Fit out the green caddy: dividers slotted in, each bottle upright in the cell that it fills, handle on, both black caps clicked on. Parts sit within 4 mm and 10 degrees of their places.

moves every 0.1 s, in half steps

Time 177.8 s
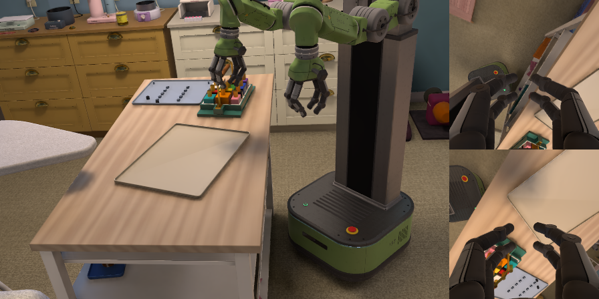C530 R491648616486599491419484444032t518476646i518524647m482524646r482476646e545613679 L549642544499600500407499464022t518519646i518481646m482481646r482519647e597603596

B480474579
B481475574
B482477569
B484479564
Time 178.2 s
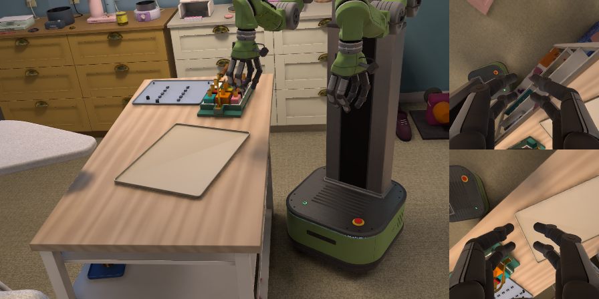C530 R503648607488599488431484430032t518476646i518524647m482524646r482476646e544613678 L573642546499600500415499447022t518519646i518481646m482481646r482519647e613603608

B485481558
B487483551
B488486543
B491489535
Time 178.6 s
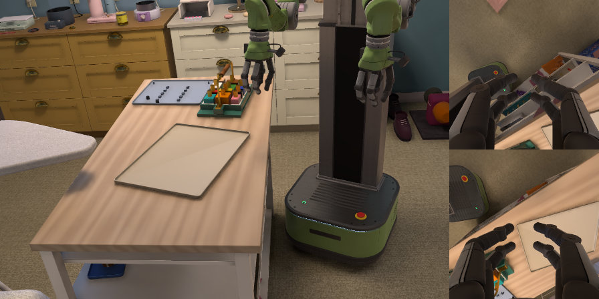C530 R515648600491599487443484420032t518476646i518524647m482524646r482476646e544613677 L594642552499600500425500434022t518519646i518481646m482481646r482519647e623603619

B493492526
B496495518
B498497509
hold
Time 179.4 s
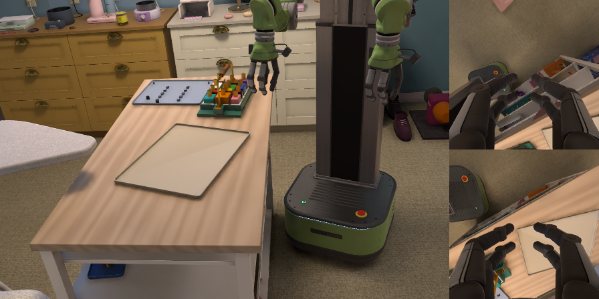C530 R518648599491599486447484417032t518476646i518524647m482524646r482476646e544613677 L599642554500600500428500431022t518519646i518481646m482481646r482519647e626603623

R442514555503496501500
R419520575505494501500
R412522579505492501500
R411524582506492503500
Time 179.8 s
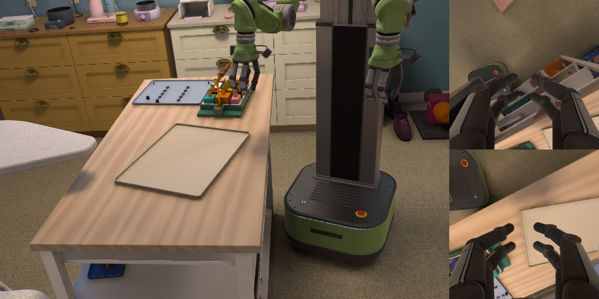C530 R501652613491599489451486414032t518476646i518524647m482524646r482476646e542615684 L599642554500600500428500431022t518519646i518481646m482481646r482519647e626603623

R413524581506494503500
R414522580506494503500
R413522581505492504500
R413522581505492504500
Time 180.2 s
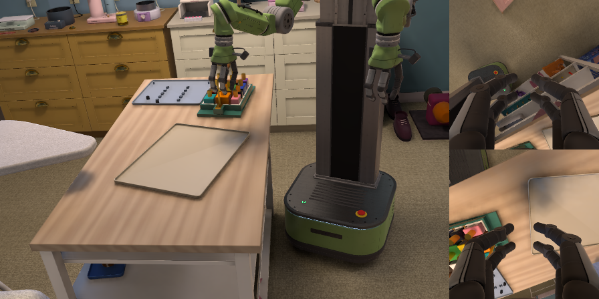C530 R486656627490599491455488412032t518476646i518524647m482524646r482476646e539618689 L599642554500600500428500431022t518519646i518481646m482481646r482519647e626603623

R413522581506494503500
R412520579506494503500
R413522581506492503500
R413524581506492506500
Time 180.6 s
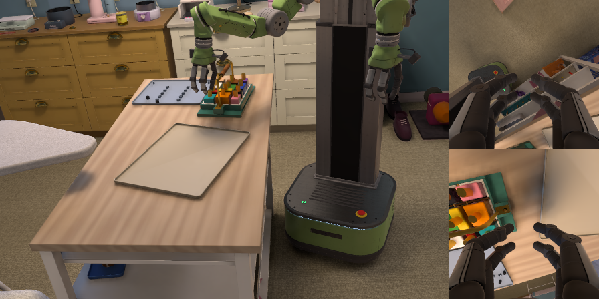C530 R465662646489599495461491409032t518476646i518524647m482524646r482476646e534621691 L599642554500600500428500431022t518519646i518481646m482481646r482519647e626603623

R414522580506494506500
R414522580506494506500
R412520579505492504500
R412522579505492504500
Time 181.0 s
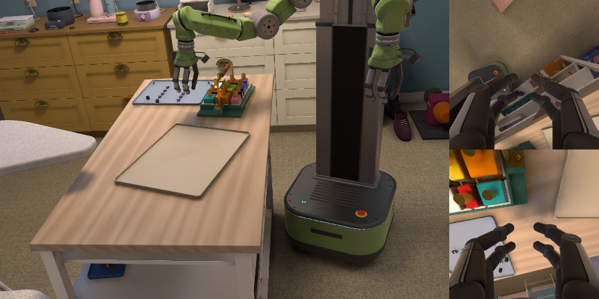C530 R447667662487599497466493406032t518476646i518524647m482524646r482476646e526622692 L599642554500600500428500431022t518519646i518481646m482481646r482519647e626603623

R412520579506494506500
R413522578506494506500
R413522578506492506500
R413522581506492506500
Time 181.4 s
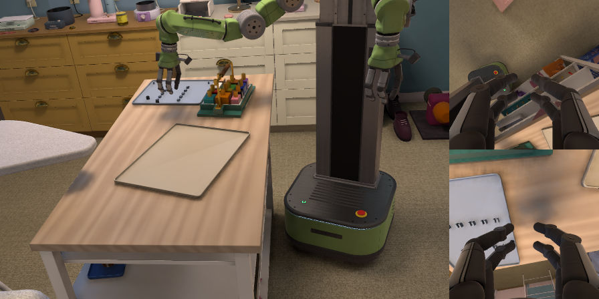C530 R431671676485599499470495405032t518476646i518524647m482524646r482476646e514622694 L599642554500600500428500431022t518519646i518481646m482481646r482519647e626603623

R414520580506494506500
R415520577506494506500
R416520574506494506500
R419520572506494506500
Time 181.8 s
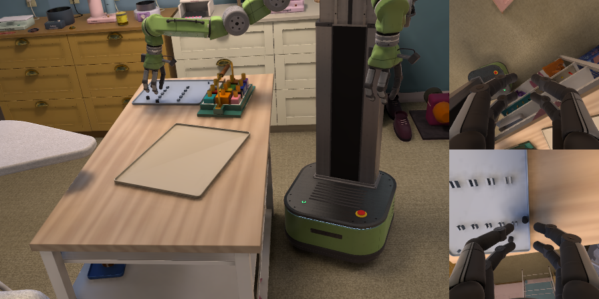C530 R411677694483598502475498403032t518476646i518524647m482524646r482476646e501618698 L599642554500600500428500431022t518519646i518481646m482481646r482519647e626603623

R424520567505494504500
R435520559505494504500
R448520546503494505500
R471512526
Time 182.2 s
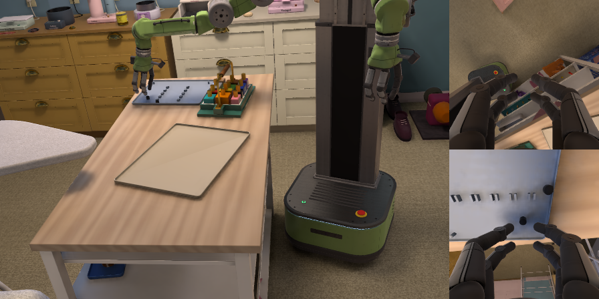C530 R398682705481598504479500402032t518476646i518524647m482524646r482476646e488610703 L599642554500600500428500431022t518519646i518481646m482481646r482519647e626603623

R491502508
hold
hold
hold
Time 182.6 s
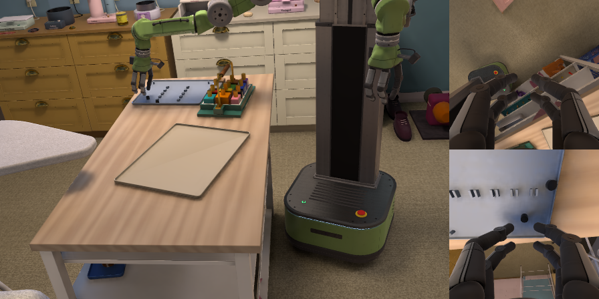C530 R398681705480598504479500402032t518476646i518524647m482524646r482476646e487609703 L599642554500600500428500431022t518519646i518481646m482481646r482519647e626603623

hold
hold
hold
R503496498
hold
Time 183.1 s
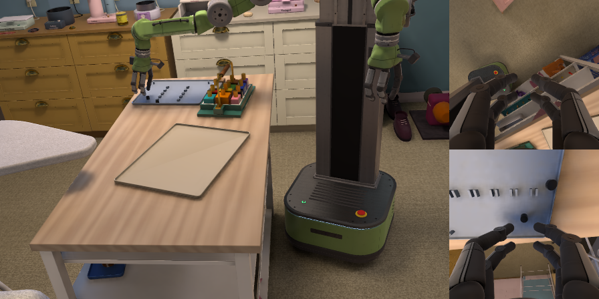C530 R398682705480598504479500402032t518476646i518524647m482524646r482476646e487609703 L599642554500600500428500431022t518519646i518481646m482481646r482519647e626603623

hold
hold
R505510501t500504501i500495500m500496501r500504501
R505522501
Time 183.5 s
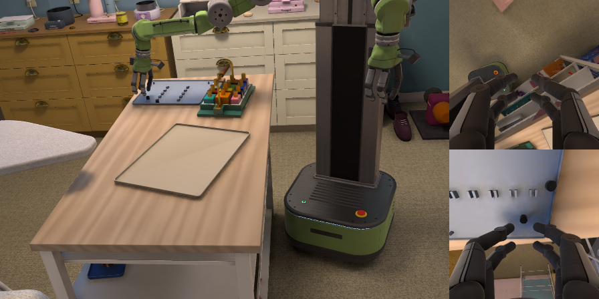C530 R398683705480598504479500402028t518478647i518522647m482522647r482477647e487610703 L599642554500600500428500431022t518519646i518481646m482481646r482519647e626603623

R505528501t500504500i500495500m500496500r500504500
R503522501501502502500t500506500i500495500m500494500r500506500
R505514501t500506500i500495500m500494500r500506500
Rt500505500i500495500m500495500r500505500e499510498
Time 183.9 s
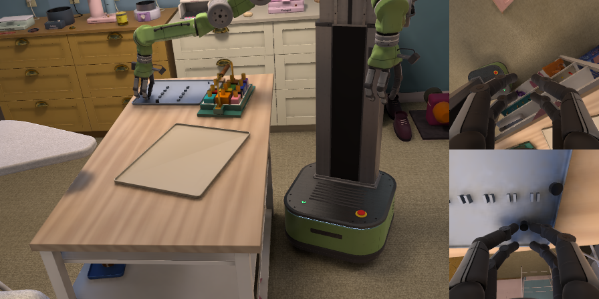C530 R398688705480598505478500402015t518485647i518516647m482516647r482484647e487611703 L599642554500600500428500431022t518519646i518481646m482481646r482519647e626603623

R503498501t500505500i500494500m500494500r500506500
Rt500503500i500497500m500497500r500503500
Rt500504499i500494498m500495498r500506498
Rt500507497i500489495m500491496r500509496
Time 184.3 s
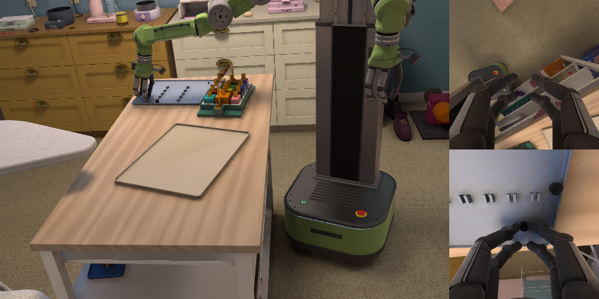C530 R398687705479598505478500402011t518487647i518514647m482511646r482489646e487611703 L599642554500600500428500431022t518519646i518481646m482481646r482519647e626603623

Rt500508496i500488494m500490495r500510495
Rt500510496i500487494m500491496r500509496
R504496502i500487495
hold
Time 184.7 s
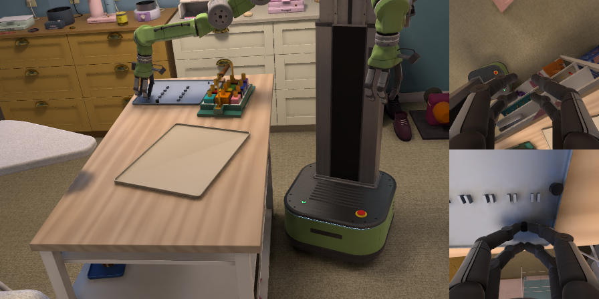C530 R398687705480598505478500402009t518488647i518513646m482506644r482494644e487611703 L599642554500600500428500431022t518519646i518481646m482481646r482519647e626603623

Rm500493498
Ri500486495r500507498
hold
R513482502500504500500m500493497r500507497
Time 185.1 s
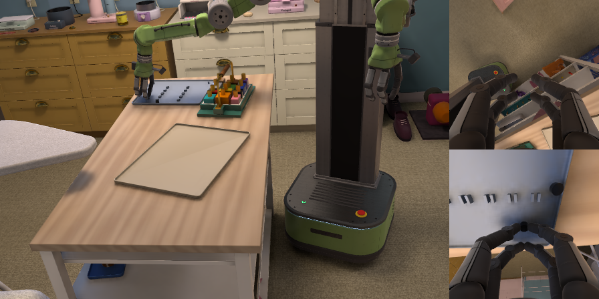C530 R398687705480598505478500402009t518488647i518513647m482506644r482494644e487611703 L599642554500600500428500431022t518519646i518481646m482481646r482519647e626603623

R533456504500510500500
R561444506500520500500
R592452507500530500500
R610466510500536500500
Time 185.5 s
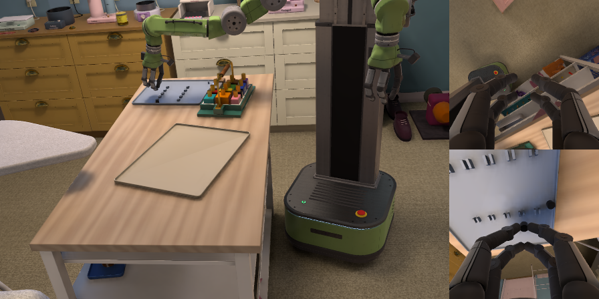C530 R409679706480598507466500406009t518488647i518513647m482506644r482494644e499618703 L599642554500600500428500431022t518519646i518481646m482481646r482519647e626603623

R615474512499538498500
R614478513501538497500
R614480513501540497500
R615480512501540497500
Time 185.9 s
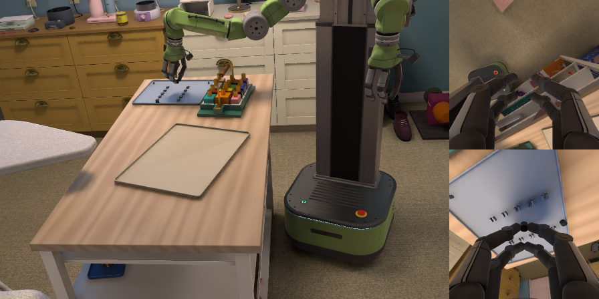C530 R435673709483598513439500420009t518488647i518513647m482506644r482494644e519625702 L599642554500600500428500431022t518519646i518481646m482481646r482519647e626603623

R615478512499540498500
R615478512499540498500
R614478513499540498500
R614478513501540497500
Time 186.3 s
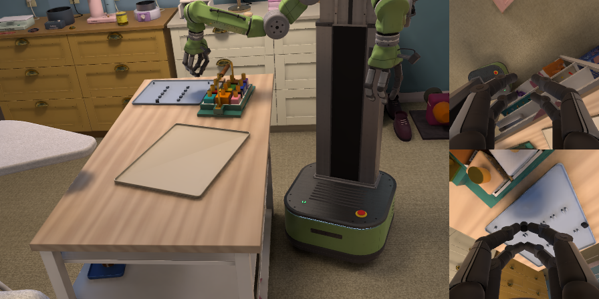C530 R458668712486598516420499440009t518488647i518513647m482506644r482494644e539626703 L599642554500600500428500431022t518519646i518481646m482481646r482519647e626603623

R614480513501540497500
R614480513501540497500
R615480514499540498500
R609490513499538498500
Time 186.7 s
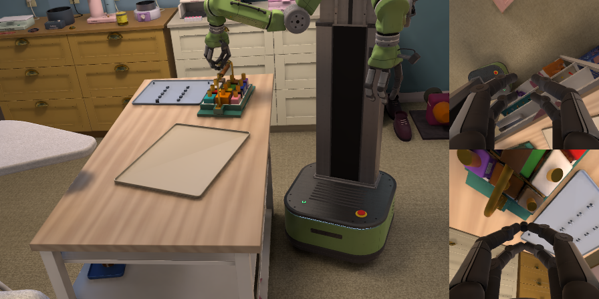C530 R480664714491598519407499464009t518488647i518513647m482506644r482494644e558623703 L599642554500600500428500431022t518519646i518481646m482481646r482519647e626603623

R599510512499534498500
R575532510501526497500
R543552507501516497500
R518548503
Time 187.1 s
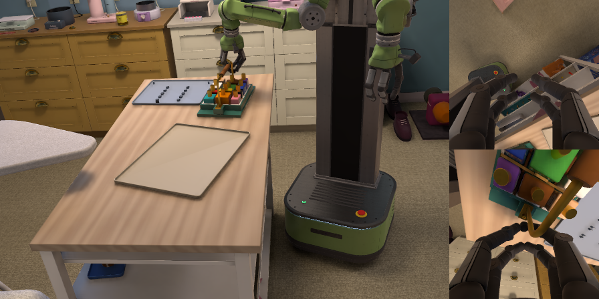C530 R494672716495598521402500479009t518488647i518513647m482506644r482494644e572621703 L599642554500600500428500431022t518519646i518481646m482481646r482519647e626603623

R505526501
R501506502
hold
hold
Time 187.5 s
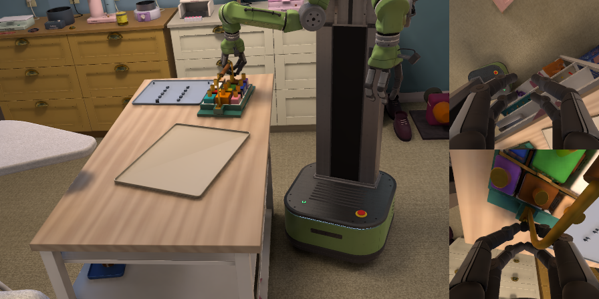C530 R494673716496598521402500479009t518488647i518513647m482506644r482494644e573622703 L599642554500600500428500431022t518519646i518481646m482481646r482519647e626603623

hold
hold
R498500501
hold
R499500503
